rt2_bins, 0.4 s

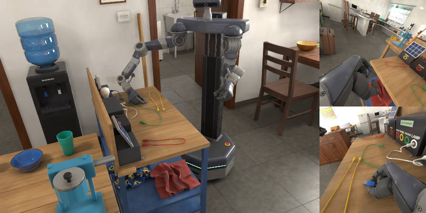R 490 -269 13, -41 62 -67, 83 56 0, 6, tips 16 32 125, 15 62 126, 7 44 74, -10 40 66, -22 39 60. L 450 269 152, 58 -58 -57, -71 -70 0, 12, tips 17 -28 107, 18 -67 107, 6 -43 74, -10 -40 66, -22 -40 59. Base. Camera 1713 815 815, -70 -54 -46, -58 81 -6

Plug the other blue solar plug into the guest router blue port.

0 128 127 138 128 128 125 254 128 137 125 129 120 125 128 127 126 128 128 126 128 128 127 128 128 128 128 128 128 221 128 128 128 128 128 128 128 128 128 128 128 128 128 128 128 128 128 128
